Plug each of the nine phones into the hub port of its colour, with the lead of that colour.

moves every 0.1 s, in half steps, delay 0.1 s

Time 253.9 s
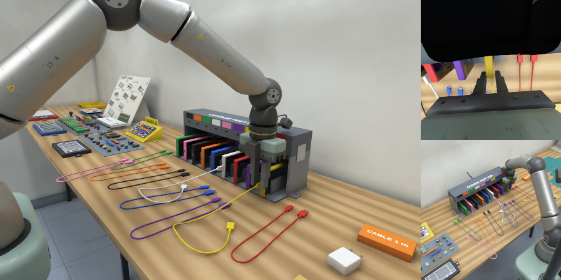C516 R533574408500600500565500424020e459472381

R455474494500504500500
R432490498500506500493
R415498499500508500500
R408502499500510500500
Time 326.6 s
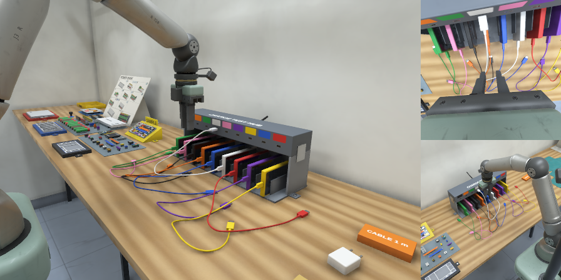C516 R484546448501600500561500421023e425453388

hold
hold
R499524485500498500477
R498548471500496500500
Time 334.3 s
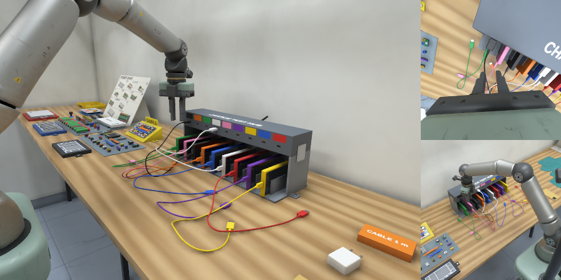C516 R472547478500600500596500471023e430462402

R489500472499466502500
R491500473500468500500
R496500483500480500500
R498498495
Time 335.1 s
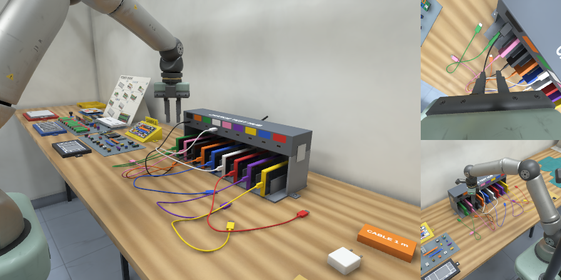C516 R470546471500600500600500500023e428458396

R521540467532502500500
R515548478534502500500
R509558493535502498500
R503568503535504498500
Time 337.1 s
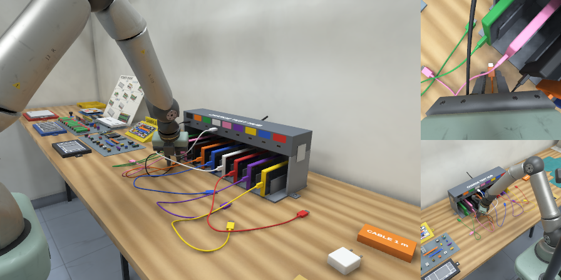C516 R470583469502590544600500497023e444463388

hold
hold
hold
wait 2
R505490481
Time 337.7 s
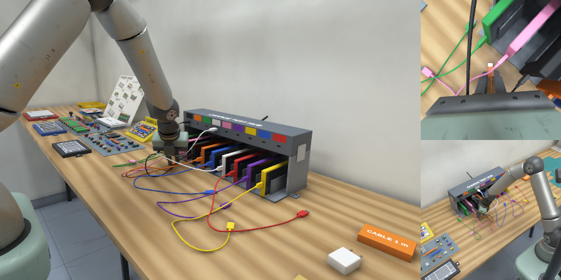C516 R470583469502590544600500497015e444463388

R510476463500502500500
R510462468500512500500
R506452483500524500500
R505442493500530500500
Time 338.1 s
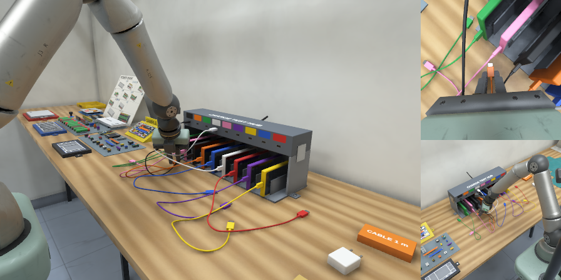C516 R472577463504590544600500490015e438457382

R505436498500534500500
R504436500500534500500
R503436499500534500500
R503436499500534500500
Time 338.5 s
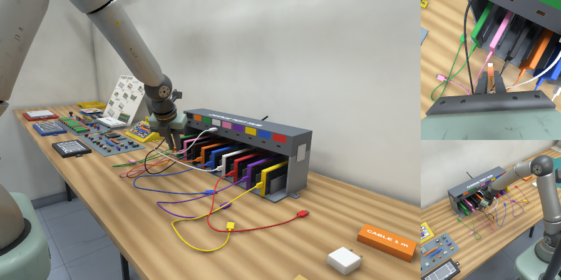C516 R473565462514589542595500469015e426452382

R504436501500534500500
R509438510500534500500
R514446520498534499500
R518466537498534499500
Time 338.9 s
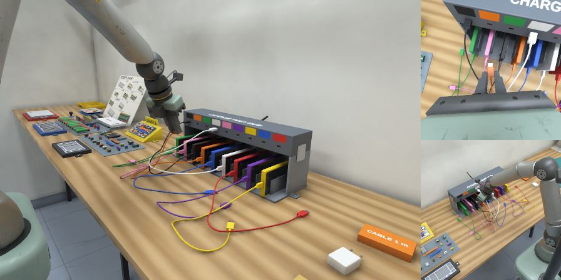C516 R474551463524589538584500446015e414448381

R523486552500534500500
R530500561500528500500
R530510561500520500500
R527518547
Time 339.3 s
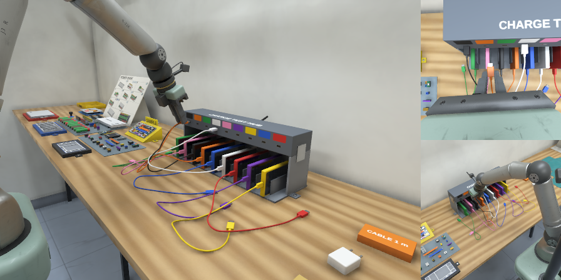C516 R480547475533590529567499426015e414453395

R519522529
R511516511502500501500
hold
hold
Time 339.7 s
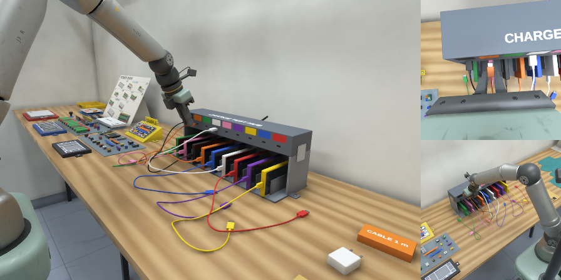C516 R483550480533590529565500424015e416455399

hold
hold
hold
hold
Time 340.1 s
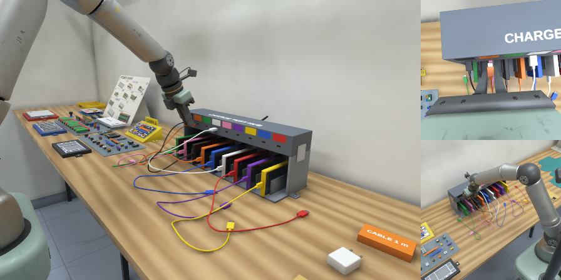C516 R483550480533590529565500424015e416455399

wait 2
R504500506
R509498510
R512500509
R510500508
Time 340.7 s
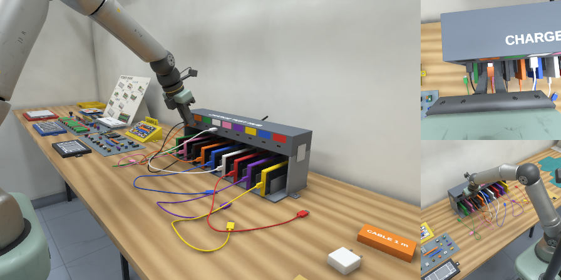C516 R484550481533590529565500424015e417456400

R512500509
R513500511
R516500515
R520500516
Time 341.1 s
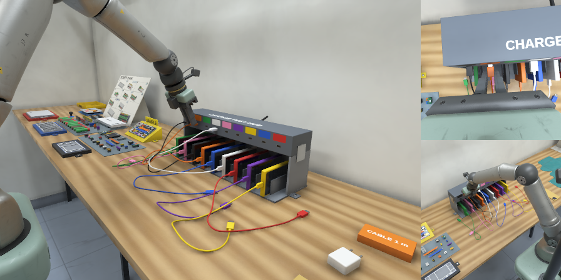C516 R486550482533590528565500424015e418457401

R518500515503500497500
R513500511
hold
hold
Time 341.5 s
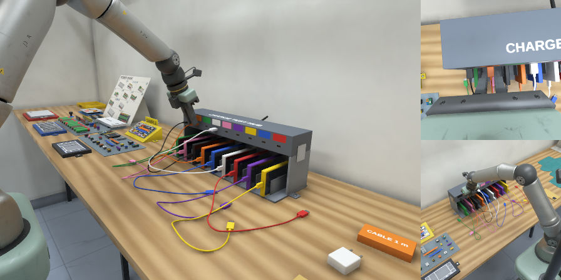C516 R486550483532591527565500424015e419458402

hold
hold
R506500507
R501500503503500497510
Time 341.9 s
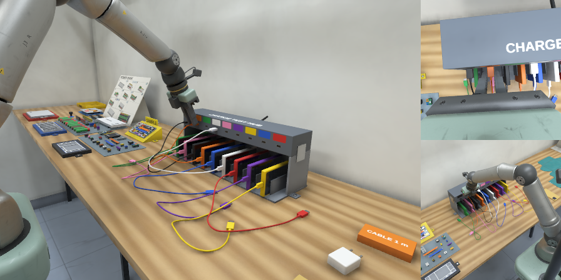C516 R486550483532591527565500424015e419458402

R500500500503500497508
R500500500
hold
R500500500
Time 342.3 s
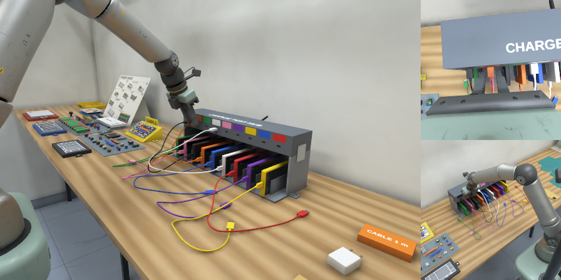C516 R487550483533590529565500424023e418457401

hold
hold
hold
R491484496
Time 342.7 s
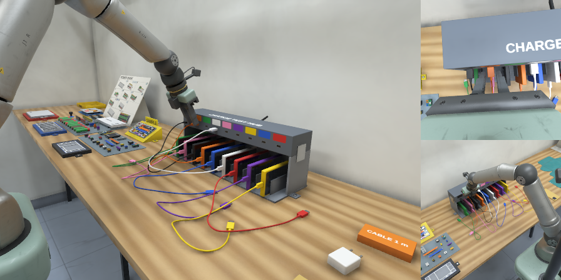C516 R486550483534590529565500424023e418457401

R479470494
R464476493497492501500
R457492494494482500500
R457500494491474501500
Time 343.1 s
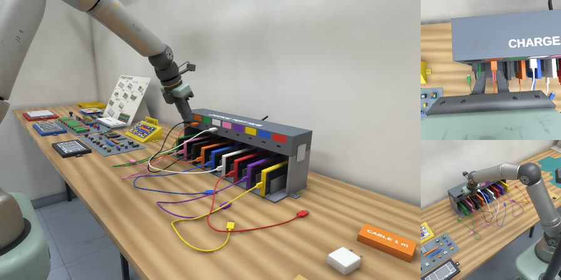C516 R481546482532590529568499427023e416455398

R458500497489468500500
R463502496489466500500
R463502496489466500500
R463500496489466500500
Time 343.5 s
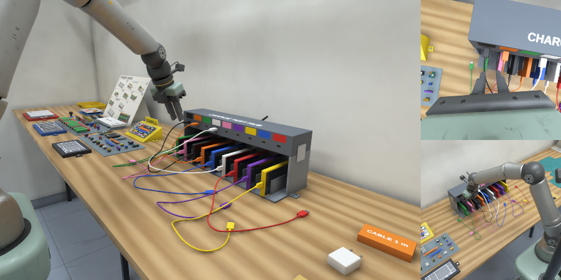C516 R472546481525592529584494446023e415453394

R465500497489466500500
R464502495489466502500
R464502495489466502500
R464502495489466500500
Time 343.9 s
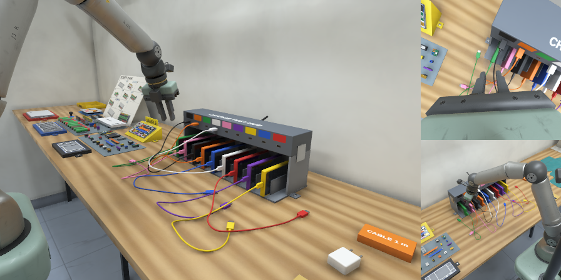C516 R464546480518595527595491470023e415452392

R463500496489466500500
R464500495489466502500
R464500495489466502500
R464500495489466500500
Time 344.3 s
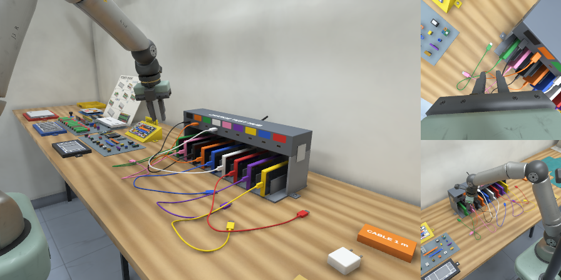C516 R455546479510597522600490500023e415452391

R465500495489466500500
R465502495489466500500
R465502495489468500500
R464500495489468500500
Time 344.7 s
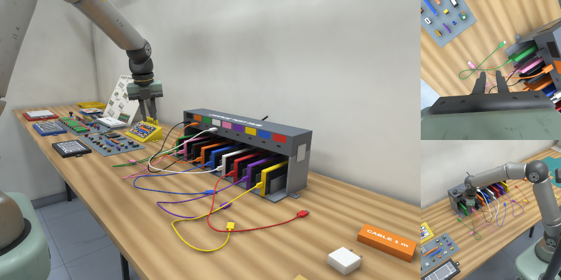C516 R447546478505599516596491526023e415452391

R464500493489466500500
R464500493489466502500
R466500493489466502500
R465500495489466500500
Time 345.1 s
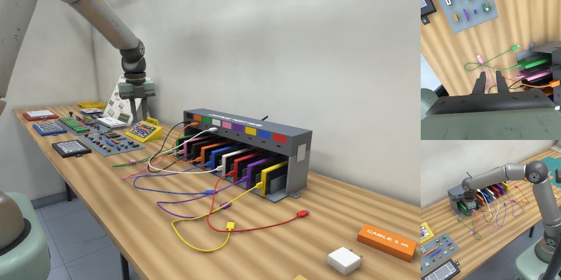C516 R440546476502600509588494548023e415452391

R465500495489466500500
R465500495489468500500
R471502493491472501500
R481502495496482500500
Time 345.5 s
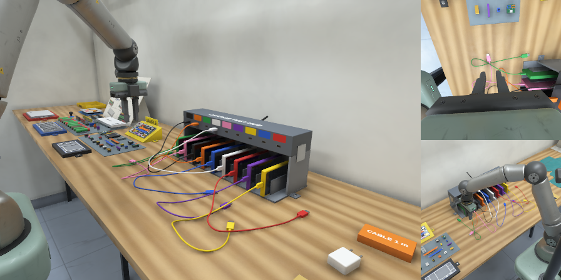C516 R433546475500600501573499568023e414452393

hold
hold
hold
R502522501
R502550501
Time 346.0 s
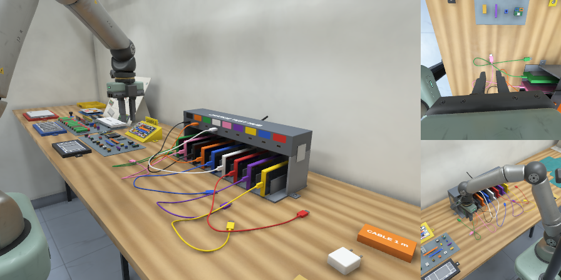C516 R431547475500600500569500572023e414452393

R503574499
R503586497500498500500
R504592500
R504592500
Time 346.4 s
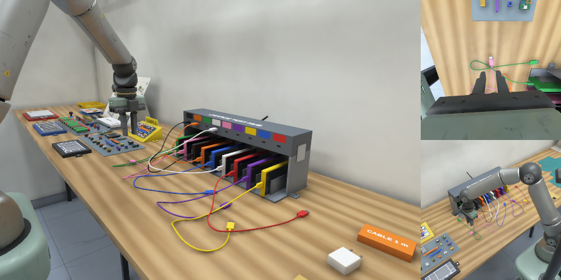C516 R432561474500600500569500572023e417455398

R503582499
R501568498
R500548500
R500532500
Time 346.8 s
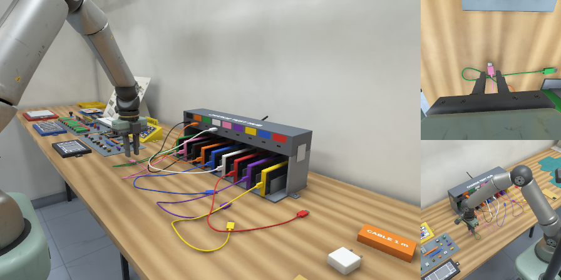C516 R432579474500600500569500573023e421461407

R500516500
hold
hold
R500500500500500500477
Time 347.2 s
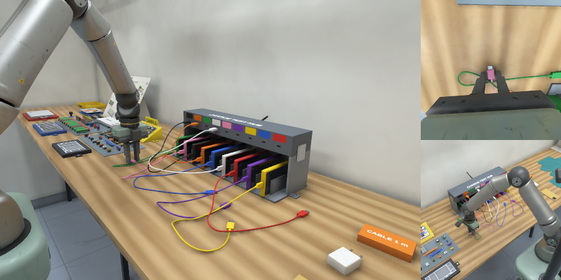C516 R432584474500600500569500572023e422463409

hold
hold
hold
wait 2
R499470502
